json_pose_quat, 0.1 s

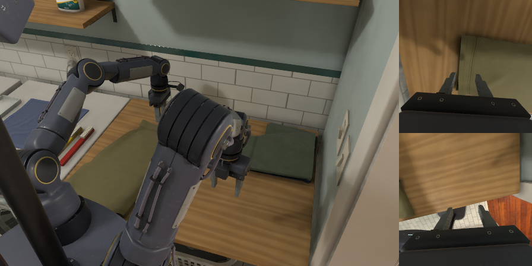R 402 -177 201, 0 0 -100, 21 -98 0, 60. L 639 323 77, -8 -3 -100, -93 -37 9, 47. Base. Camera -135 -528 927, 59 49 -64, 64 -77 -1
{"right": {"position": [0.402, -0.177, 0.201], "rotation": [0.002, -0.995, -0.104, 0.002], "gripper": 0.060}, "left": {"position": [0.639, 0.323, 0.077], "rotation": [0.035, 0.827, -0.560, -0.025], "gripper": 0.047}, "base": [0.000, 0.000, 0.000]}

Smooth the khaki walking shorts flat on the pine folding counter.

{"right": {"position": [0.402, -0.176, 0.201]}, "left": {"position": [0.639, 0.323, 0.074]}}
